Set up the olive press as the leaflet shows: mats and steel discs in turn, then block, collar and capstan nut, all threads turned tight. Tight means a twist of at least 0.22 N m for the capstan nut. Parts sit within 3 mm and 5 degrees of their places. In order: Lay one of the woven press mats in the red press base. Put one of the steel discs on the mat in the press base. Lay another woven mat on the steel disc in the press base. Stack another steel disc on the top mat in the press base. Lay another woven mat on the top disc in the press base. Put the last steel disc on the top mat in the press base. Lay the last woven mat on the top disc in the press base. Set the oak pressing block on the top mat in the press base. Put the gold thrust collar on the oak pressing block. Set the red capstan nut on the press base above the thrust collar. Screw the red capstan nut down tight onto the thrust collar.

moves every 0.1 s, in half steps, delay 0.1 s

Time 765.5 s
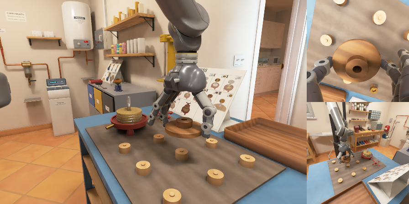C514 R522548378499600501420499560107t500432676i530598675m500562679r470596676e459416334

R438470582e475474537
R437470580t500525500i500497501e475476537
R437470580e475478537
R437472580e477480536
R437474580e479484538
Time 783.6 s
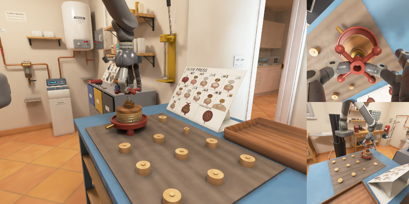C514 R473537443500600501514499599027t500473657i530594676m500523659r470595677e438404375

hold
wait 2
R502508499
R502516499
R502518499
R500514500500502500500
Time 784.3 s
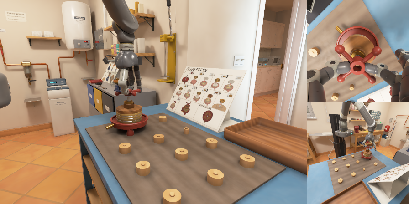C514 R473539443500600500514500599027t500473657i530594676m500523659r470595677e439405376

R499508498500522500500
R499502498500548500500
R499502498500576500500
R499502498500598500500
R499502498500608500500
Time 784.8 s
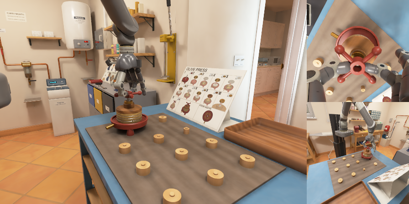C514 R473540443500600500547500588026t500473657i530594676m500523659r470595677e437405379

R499502498500608500500
R499500498500606500500
R499500498500604500500e481498517
R499500498500586500500
R499500498500560500500
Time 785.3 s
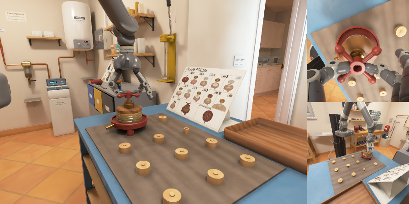C514 R473541443500600500600500497026t500473657i530594676m500523659r470595677e429404385

R499500498500532500500
R499500498500510500500
hold
hold
R500502500t500508499i500502499m500482494r500502499
Rt500496511i500510495m500499510r500509495
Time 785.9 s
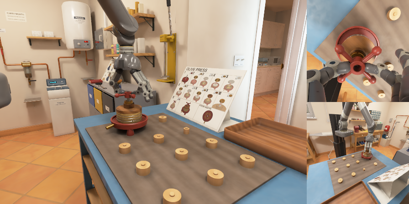C514 R473541443500600500597500476026t500473657i530594676m500523659r470595677e428404386

Rt500467523i500520489m500532523r500517491
R497504499t500444519i500520488m500560519r500517490
Rt500444508i500519487m500562507r500516489
Rt500464498i500513490r500514490
Ri500509493r500512491
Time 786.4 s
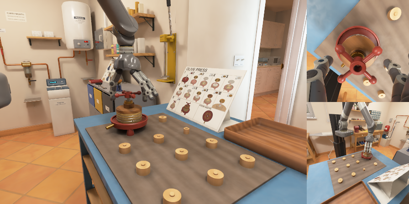C514 R473541443500600500597500476138t500420680i530618662m500582681r470615665e428404386

Rt500494498
hold
Rt500498500
R510496498t500496499
R526490495r500502498
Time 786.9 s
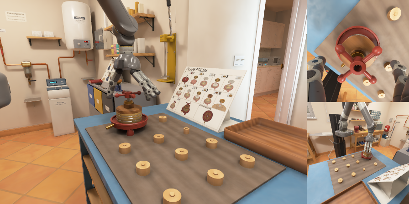C514 R473541442500600500597500476152t500410677i530625657m500590678r470623658e428404386

R542488492
R551488491
R550492504500498500500
R545498528500496500500
R549500542500492500500
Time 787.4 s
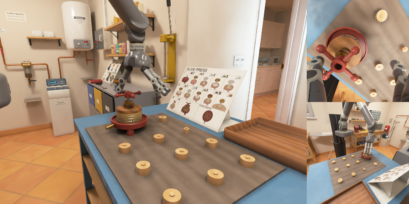C514 R485538442500600500597500477152t500407676i530625657m500590678r470623659e433406385

R561502543500490500500
R573502522500492500500
R579502491499492498500t500502501
R564500461501490497500
R537500436502490499500
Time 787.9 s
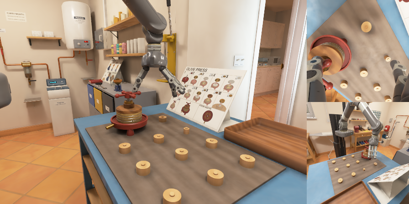C514 R505539445500600499599500487152t500406675i530625657m500590678r470623659e444416389

R501500428502488499500
R466500434501488497500t500502501
R437500460499488498500t500501500
R422500491498490501500
R427502523498490501500t500498499e474484501
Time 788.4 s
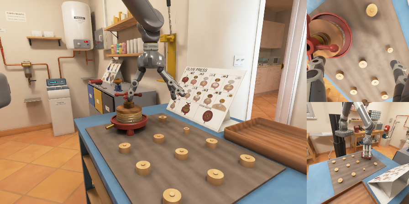C514 R497539432501600500600499496152t500410677i530625657m500590678r470623659e440408381

R439502551499490503500
R463500569499490503500t500496498
R488500582500490500500
R520502579500492500500t500497499
R546502565500492500500t500498499
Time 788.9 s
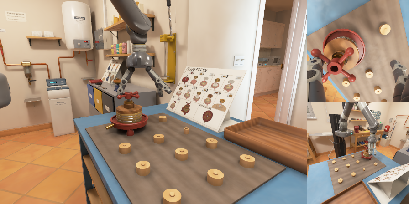C514 R488539450500600500600500507152t500406675i530625657m500590678r470623659e438411389

R566502541500490500500
R577502512502490499500
R571502477502490499500t500502501
R555500445502490499500t500503502
R521500429502490499500t500504502
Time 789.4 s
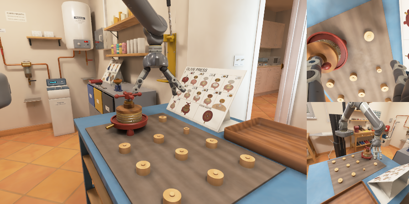C514 R504540452500600500599500516152t500404674i530625657m500590678r470623659e446420391

R483500427500488500500
R449500444500488500500t500502501
R426500471500490500500
R423500503498490501500
R428500534498490501500t500498499
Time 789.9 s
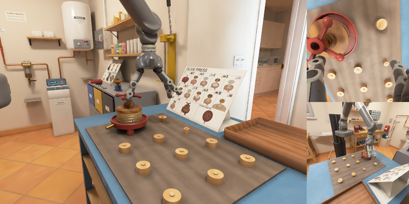C514 R494540438500600501597499526152t500410677i530625657m500590678r470623659e442410382

R446500561498490501500t500497499
R468502575498490501500t500497499e502520534
R500502579500492500500t500497499
R529502575501492502500t500499499
R553502555501490502500
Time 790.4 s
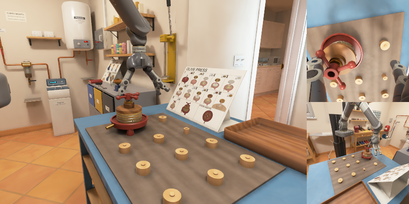C514 R486540456500600500594500535152t500405675i530625657m500590678r470623659e439413389

R571502532502490499500
R575502495502490499500t500502501
R567502459502490499500t500503501
R540500437502490499500
R502500425501488497500t500503501
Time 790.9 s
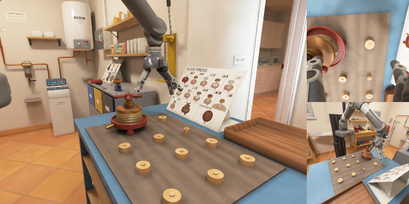C514 R504541457500600500590500544152t500407675i530625657m500590678r470623659e448423392

R465500435499488498500
R436498454500488500500
R423500484500490500500t500499500
R421500513498490501500t500497499
R434502534498492501500
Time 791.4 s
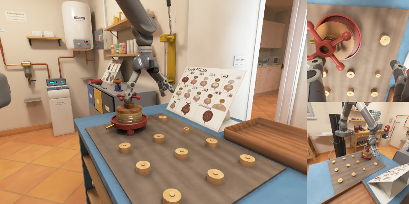C514 R490541445501600501585499553152t500410677i530625657m500590678r470623659e442411383

R457502541498494501500t500497499
R478500529499496503500
R493500514t500498499
hold
hold
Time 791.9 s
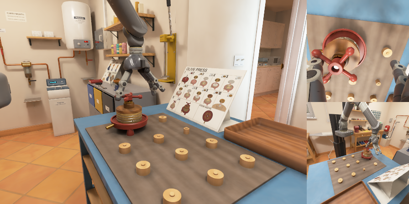C514 R482541452500600500582500557152t500407676i530625657m500590678r470623659e439411387

R495500519500498500500
R494500542500496500500t500501500
R508500562500494500500
R525502567500492500500
R550502554500492500500t500501501e532548527
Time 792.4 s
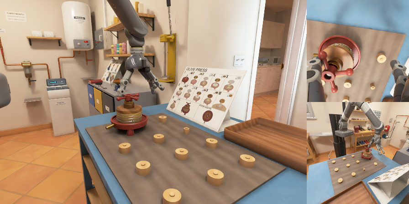C514 R483541462500600500580500560152t500406675i530625657m500590678r470623659e440415392

R568502531500492500500
R575502495502490499500t500502502
R564502463502488499500t500503502
R537500436502488499500t500504502
R504500424502490499500
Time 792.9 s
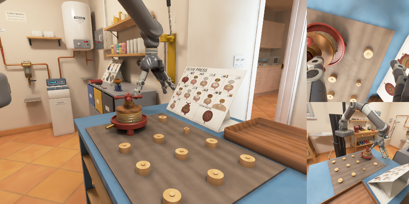C514 R500542463499600500573501568152t500407676i530625657m500590678r470623659e449425394

R468500433501490497500t500501500
R443500451499490498500t500499499
R436500474498490501500t500498498
R442500493498492501500t500496498
R457500506t500496498
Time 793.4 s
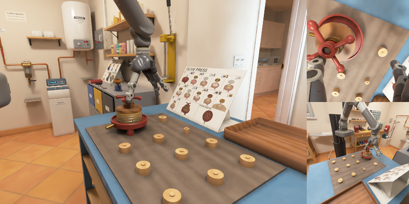C514 R488542449501600501567499574152t500410677i530625657m500590678r470623659e444413384

R469500509499498503500t500496498
R474500509499498503500t500495498
R475500513t500494497
R479500512t500493497
Rt500492497
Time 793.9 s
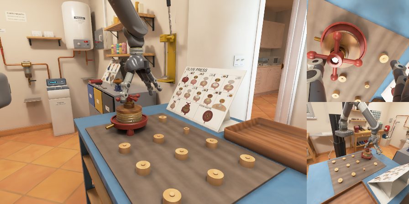C514 R483542451501600500563499577152t500410677i530625657m500590678r470623659e441411385

Rt500493497
hold
R495498502
R501488497
R509472491t500493497
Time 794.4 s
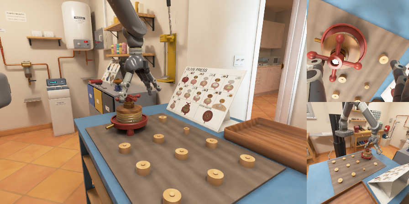C514 R482542452501600500563499578152t500408676i530625657m500590678r470623659e441411385

R506440489499506503500t500494497
R495414489t500498499
R483406486500504500500t500503502
R475414483t500504502
R476434486t500504502
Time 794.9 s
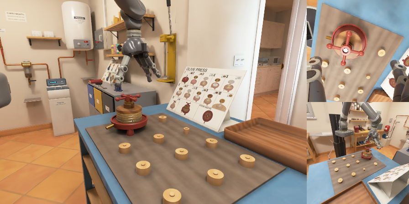C514 R480522448501600501565499576152t500403674i530625657m500590678r470623659e434403379

R484458489t500503501
R493480494
hold
hold
hold
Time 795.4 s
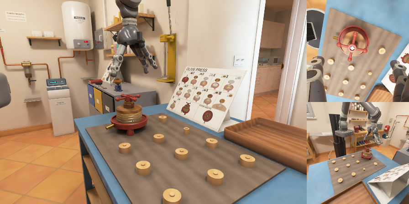C514 R477514446500600500566499575152t500407676i530625657m500590678r470623659e428398374

hold
hold
hold
hold
hold
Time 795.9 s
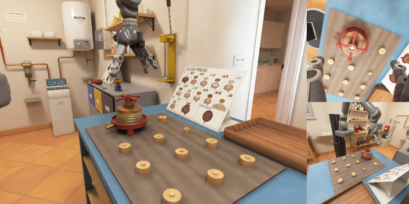C514 R477514446500600500566500575152t500407676i530625657m500590678r470623659e428398374

hold
hold
hold
hold
hold
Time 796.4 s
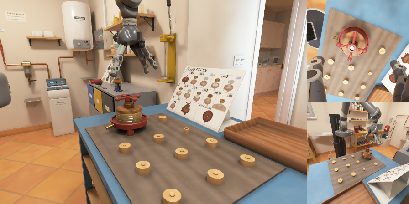C514 R477514446500600500566500575152t500407676i530625657m500590678r470623659e428398374

done
